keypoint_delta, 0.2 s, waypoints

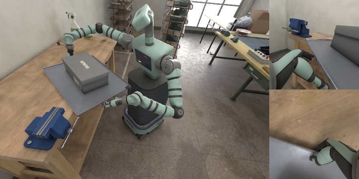R -518 585 954, 19 59 -79, -22 81 55, 0, tips 12 37 103, 16 49 104, 1 48 104. L -131 633 570, -58 55 60, 73 3 68, 81, tips 13 10 103, 18 -90 104, 3 -90 105. Camera 1490, 4 67 74, 100 -7 0

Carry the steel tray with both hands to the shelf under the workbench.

R500499499499502502499501502t508530481i500479490m503488493 L485513514t500500500i500500500m500499500
